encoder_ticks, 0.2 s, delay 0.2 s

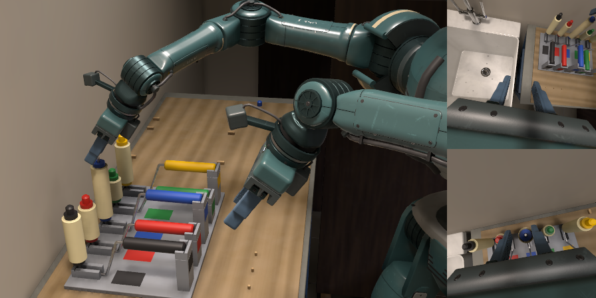R joints 100 45 -107 75 -111 67 66, 652 -366 216, 48 -27 -84, -49 -87 0, 39. L joints 123 39 -110 109 -84 56 35, 506 84 323, 44 -31 -84, -58 -82 0, 44. Torso joints 476. Base. Camera 758 752 807, -29 -83 -48, -94 34 -2
3184,2558,836,2898,784,2808,2801,39,3444,2491,796,3284,1092,2686,2448,44,476,0,0,2048

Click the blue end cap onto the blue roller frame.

3206,2650,835,2996,767,2828,2811,39,3444,2491,796,3284,1092,2686,2449,44,476,0,0,2048
